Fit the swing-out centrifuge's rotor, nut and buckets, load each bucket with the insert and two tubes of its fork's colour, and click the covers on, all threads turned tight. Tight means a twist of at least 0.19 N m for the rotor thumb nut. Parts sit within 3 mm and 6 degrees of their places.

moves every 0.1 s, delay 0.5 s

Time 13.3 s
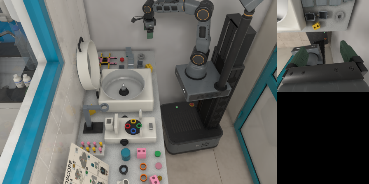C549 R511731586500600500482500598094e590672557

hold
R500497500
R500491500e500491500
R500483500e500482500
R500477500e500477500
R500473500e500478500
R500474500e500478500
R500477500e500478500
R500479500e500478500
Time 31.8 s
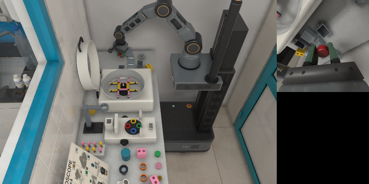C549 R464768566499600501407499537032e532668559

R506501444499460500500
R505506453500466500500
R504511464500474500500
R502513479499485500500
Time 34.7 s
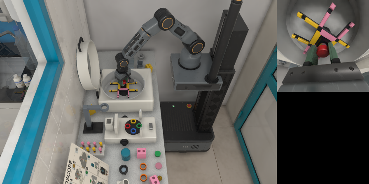C549 R469777513499600501420500440032e530673536

R499501500501557500500
R499501500501556500500
R499501500501556500500
R499501500501557500500
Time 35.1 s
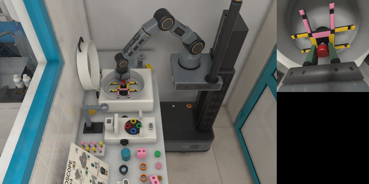C549 R469777513500600501403500526032e530673536

R499501500501557500500
R499501500501557500500
R499501500501557500500
R499501500501557500500
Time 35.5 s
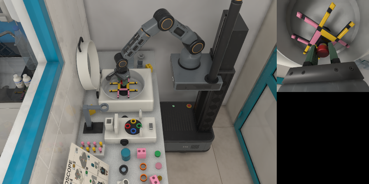C549 R469777513501600501444500583032e529674536

R499501500501557500500
R499501500500557500500
R499501500500557500500
R499501500500557500500
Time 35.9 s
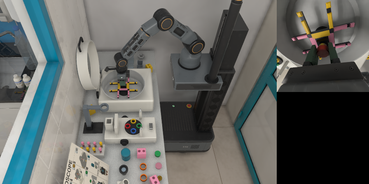C549 R469777513502600499523500597032e529674536

R499501500500556500500
R499501500500557500500
R499501500500557500500
R499501500500556500500
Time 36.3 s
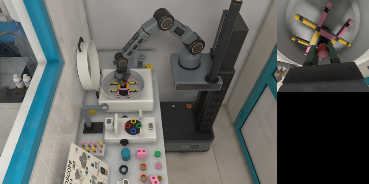C549 R469777513501600498592500539032e530673536

R499501500500546500500
R499501500500535500500
R499501500500520500500
hold
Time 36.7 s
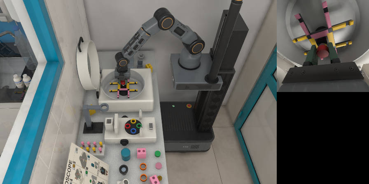C549 R469777513499600498595500468032e530673537

hold
hold
R499501501500500500512
hold
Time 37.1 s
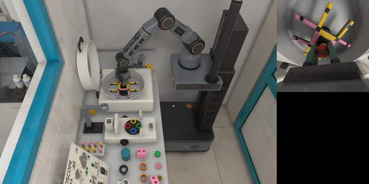C549 R469777513498600499560500420032e530672536

hold
hold
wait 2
R500500500500493500500
R500500500500478500500
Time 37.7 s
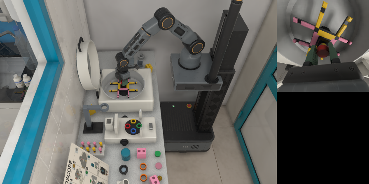C549 R469777513498600499558500419036e530673536

R500499499501464500500
R500499500501453500500
R500500500500447500500
R500500500500445500500
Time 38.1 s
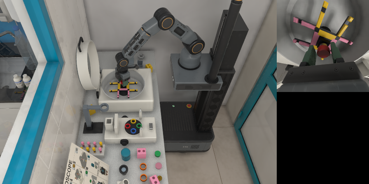C549 R469777514498600499559500419044e530673536

R500500500501444500500
R500500500501444500500
R500500500500445500500
R500500500500445500500
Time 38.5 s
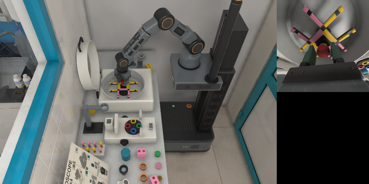C549 R469777513499600499593501463044e530673536

R500500500500445500500
R500500500500445500500
R500499500500444500500
R500499500500445500500
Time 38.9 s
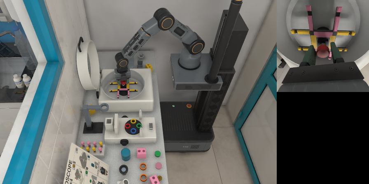C549 R469777513499600499590501543044e530673536

R500500500500445501500
R500500500500444501500
R500500500501444500500
R500500500501445500500
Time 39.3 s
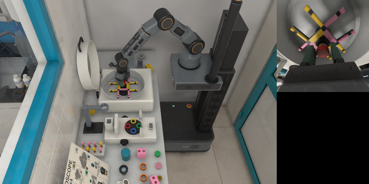C549 R469777513500600499531501595044e530673536

R500500500500445500500
R500499500500445500500
R500500500500445500500
R499500499500444500500
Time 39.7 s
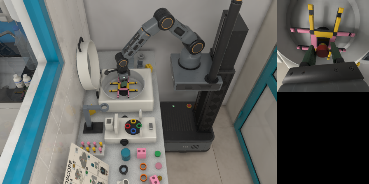C549 R469777513499600499452500588044e530673536

R499500500500445500500
R500500500501445500500
R500500500500445500500
R500500500500444500500
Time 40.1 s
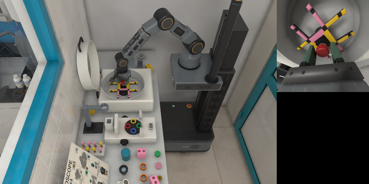C549 R469777513500600500403500526044e530673536

R500499500500445500500
R500499500500445500500
R500500500500450500480
R500500500500459500500
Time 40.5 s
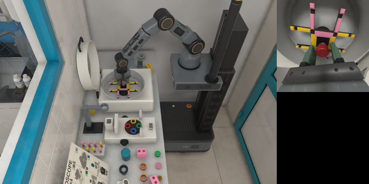C549 R469777513500600500415500447044e530673536

R500500500500474500460
R500500500500488500460
hold
hold
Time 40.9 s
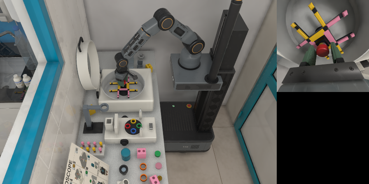C549 R469777513500600500479500402044e530673536

R500500500500509500500
R500500500500524500500
R500500500500539500500
R500500500500551500500
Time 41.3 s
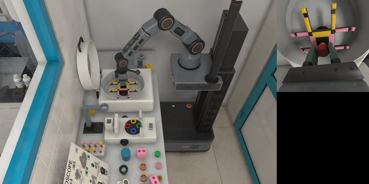C549 R469777513500600500511500401033e530673536

R500500500500557500500
R500500500500559500500
R500500499500560500500
R500500499500560500500
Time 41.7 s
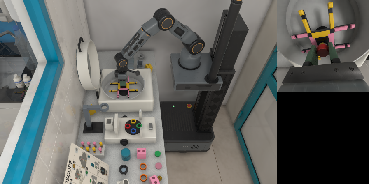C549 R469777513500600500488500401033e530673536

R499500499500560500500
R499500499500560500500
R499500499501560500500
R499500499501560500500
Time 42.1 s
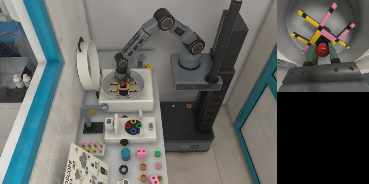C549 R469777513500600500419500442033e530673536

R499500499500560500500
R499500499500559500500
R498500499500559500500
R498500499500560500500
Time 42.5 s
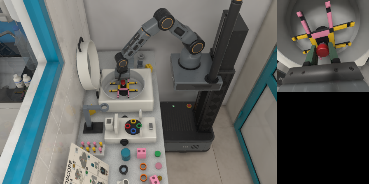C549 R469777513500600500403500526033e530673536

R498500500501560500500
R498500500501560500500
R498500500501559500500
R498500500501559500500
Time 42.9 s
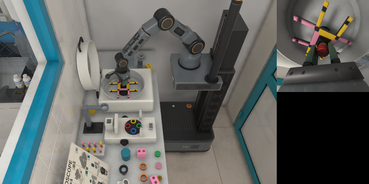C549 R469777513501600500458500591033e530673536

R498500500501560500500
R498500500501560500500
R499500500501560500500
R499500501501559500500
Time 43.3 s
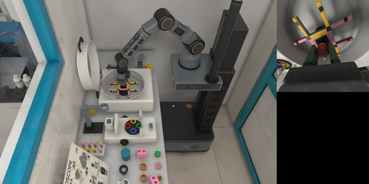C549 R469777513500600499543500590033e530673536

R499500501501559500500
R499500501501560500500
R499500501501554500500
R499500501501543500500
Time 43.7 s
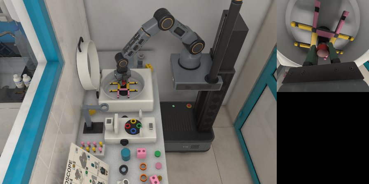C549 R469777513500600499597500524033e530673536

R500500500500529500500
R500500500500513500500
hold
hold
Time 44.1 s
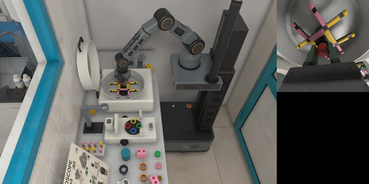C549 R469777513499600499581500442033e530673536

R500500500500500500511
hold
hold
hold
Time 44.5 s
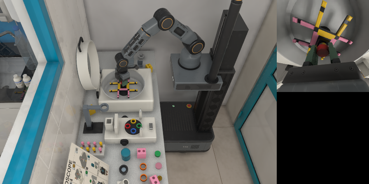C549 R469777513499600500557500418033e530673536

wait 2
R500500501500498500500
R500500501500486500500
R500500500500471500500
R500500500500457499500
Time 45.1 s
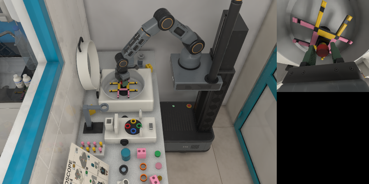C549 R469777513499600500557500418044e530673536

R500500500500449499500
R500500500500446500500
R500500500500445500500
R500500500500444500500
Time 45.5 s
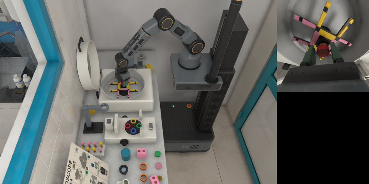C549 R469777513499600500573500431044e530673536

R499500500500444500500
R500500500500445500500
R500500500500445500500
R500500500500444500500
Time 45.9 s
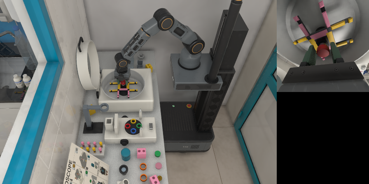C549 R469777513500600500600500502044e530673536

R500499500500444500500
R500499500500445499500
R500500500500445499500
R500501500500444500500
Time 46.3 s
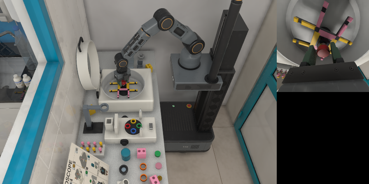C549 R469777513500600500559500581044e530673536

R500500500500445500500
R500499500500445500500
R500500500500445499500
R500500501500445499500
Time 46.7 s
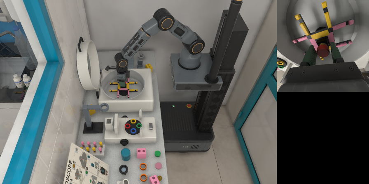C549 R469777513500600500492500600044e530673536

R500500500500444500500
R500500500500444500500
R500500500500445500500
R500500500500445500500
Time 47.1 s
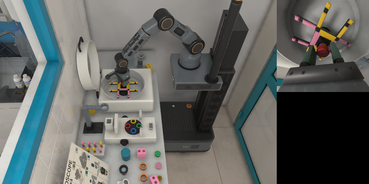C549 R469777513500600500422500562044e530673536

R500500500500445500500
R500500500500444500500
R500500500500444499500
R500500501500444499500
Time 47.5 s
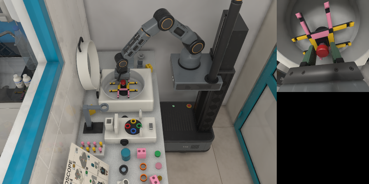C549 R469777513500600501403500476044e530673536

R500500500499446500480
R500500500499455500500
R500499500500466500460
R500500500500481500460
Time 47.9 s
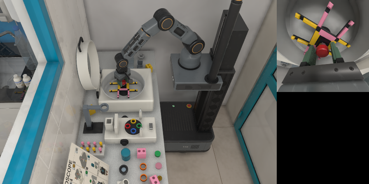C549 R469777513500600501443500418044e530673536

R500500500500494500464
R500500500500499500500
R500500500500503500500
R500500500500516500500
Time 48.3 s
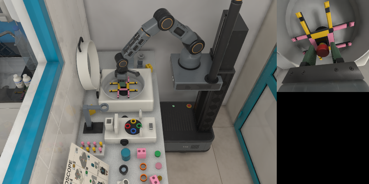C549 R469777513500600500505500400036e530673536

R500500500500532500500
R500500500500546500500
R500500500500555500500
R500500500500559500500
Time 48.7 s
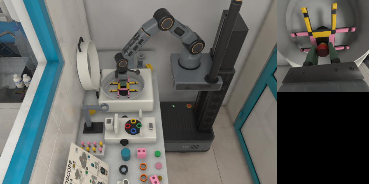C549 R469777513500600500510500400033e530673536

R500500500500559500500
R500500499501560500500
R500500499501560500500
R499500499501560500500
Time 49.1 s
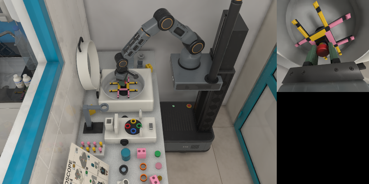C549 R469777513500600500450500413033e530673536

R499500499501560500500
R499500499501560500500
R499500499500560500500
R499500499500560500500
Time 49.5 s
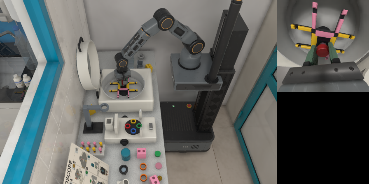C549 R469777513500600500402500483033e530673536

R498500499500560500500
R498500499500560500500
R498500499501560500500
R498500500501560500500
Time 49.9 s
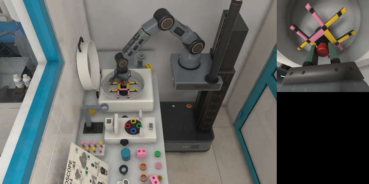C549 R469777513500600500424500565033e530673536

R498500500501560501500
R498500500501559501500
R498500500501560500500
R498500500501560500500
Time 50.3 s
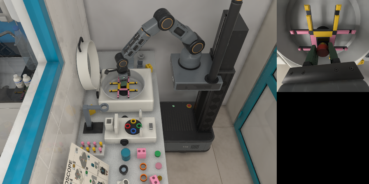C549 R469777513501600500501500600033e530673536

R498500500501560500500
R499500501501559500500
R499500501501560500500
R499500501501559500500
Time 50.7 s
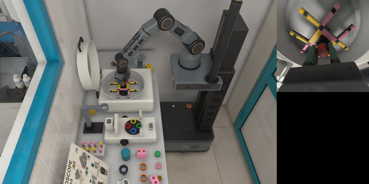C549 R469777513500600499577500563033e530673536

R499500501501558500500
R499500501501549500500
R500500501501537500500
R500500500500520500500
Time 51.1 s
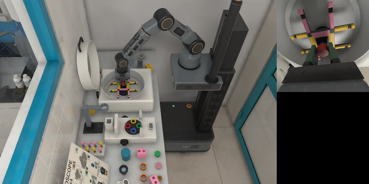C549 R469777513500600499598500481033e530673536

hold
hold
R500500500500500499512
hold
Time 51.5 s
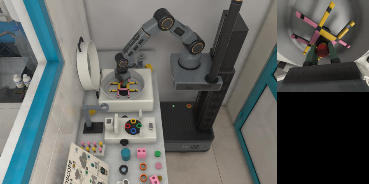C549 R469777513499600500562500421033e530673536

hold
R500500501500500500500
hold
R500500500
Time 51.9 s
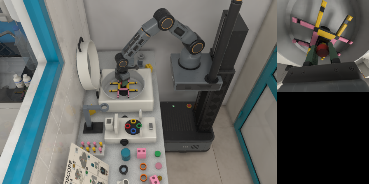C549 R469777513500600500557500418033e530673536

R500500500500498500500
R500500500500485500500
R500500500500471500500
R500500500500458500500
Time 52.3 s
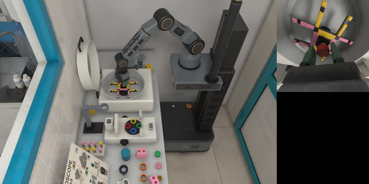C549 R469777513500600500557500417045e530673536

R500500500500449500500
R500500500500445500500
R500500500500445500500
R500500500500444499500
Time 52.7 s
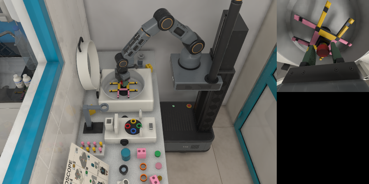C549 R469777513500600500573500431045e530673536

R500500500500444499500
R500500500500445500500
R500500500500445500500
R500500500500444500500
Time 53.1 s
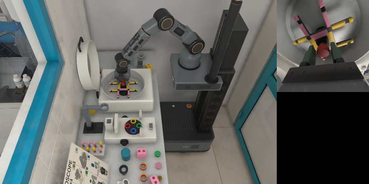C549 R469777513499600500600501502045e530673536

R500500500500444500500
R500500500500444500500
R500499500500445500500
R500500500500445499500
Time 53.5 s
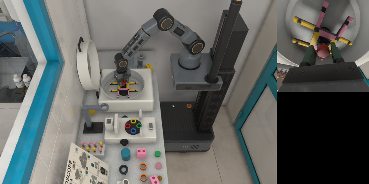C549 R469777513500600500567500574045e529673536

R500500500500445499500
R500500500500445500500
R500500501500444500500
R500500500500444500500
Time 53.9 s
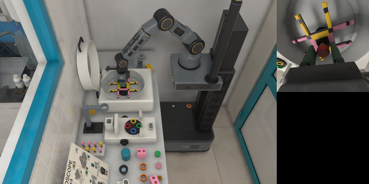C549 R469777513500600500492500600045e530673536

R500500500500445500500
R500500500500445500500
R500500500500445500500
R500500500500445500500
